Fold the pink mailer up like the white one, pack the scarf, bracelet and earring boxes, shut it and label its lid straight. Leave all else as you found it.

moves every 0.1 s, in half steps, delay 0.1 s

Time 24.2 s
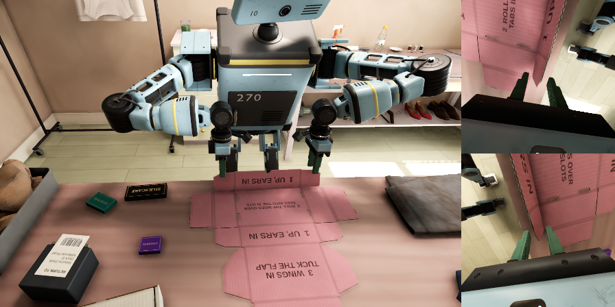C538 R494662418501598482507482402032e417607427 L576660422501599484492516598032e646577432

R499538490482500498500 L500542494479500498500
R499536490482500498474 L499538493482500498474e486530485
R499522493 L500524494489500500500e489516491
R500508497 Le499506499
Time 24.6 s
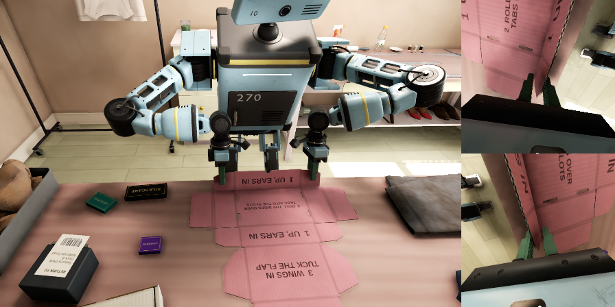C538 R494670416503595470508470405005e416612429 L576669420502595470493530595006e644583429

hold
R500504500501498501500 L501504501504502499500
R500502494513488505500 L502504496514512498500
R502502487522476509500 L502502490523524495500
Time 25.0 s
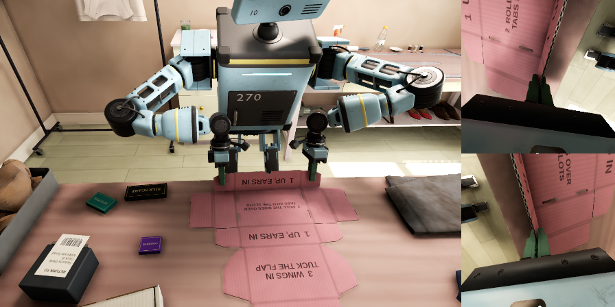C538 R494670415503595470509470405002e416611429 L576669420502595469494531595002e644582430

R503500483515462513500e508474482 L500502486520538492500
R505500485504450513500e510476485 L499502484509550489500
R509500483500440514500 L495502483505560487500e492488494
R512500483498434516500 L492502483503566486500e492500494
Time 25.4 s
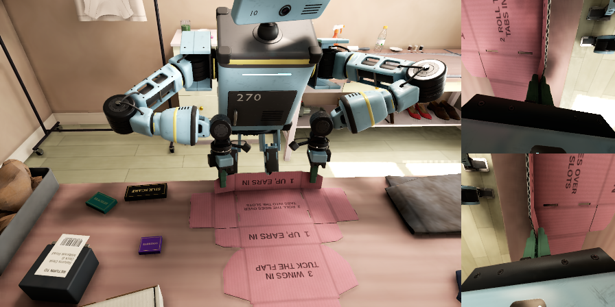C538 R495669411502598479540480410002e418605426 L576668416502597478525521594002e643577429

R513502485499432517500 L489502483503568486500
R517502486499430517500 L485502484505568485500
R517502489499430517500 L483502485505570485500
R520504492498430516500 L481504488503570486500
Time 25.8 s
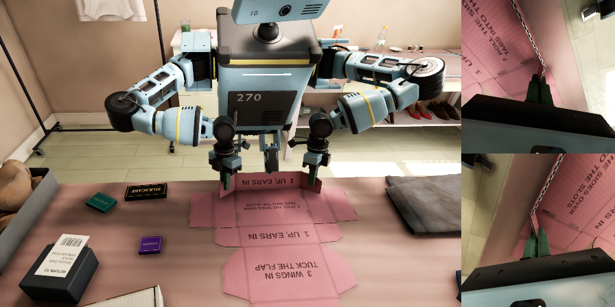C538 R498668407502598479580486441002e422601422 L573667411502597478570515570002e638574427

R520504495498430516500 L480504491503570486500e478502488
R520506498498430516500 L478506494505568485500e482504487
R521506499498428516500 L477506496505568485500e472494485
R520506503498428516500 L477506499505570485500e464486485
